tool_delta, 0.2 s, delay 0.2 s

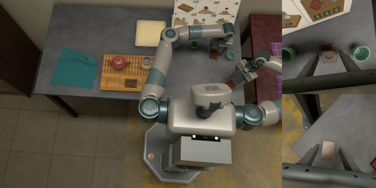R 537 1415 546, -36 91 -19, -46 0 89, 75. L 465 1439 773, 0 100 0, 97 0 -23, 75. Base. Camera 2264, -2 95 32, 100 2 0

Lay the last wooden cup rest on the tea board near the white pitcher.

R500500500 L500499508500500500500 B500500500
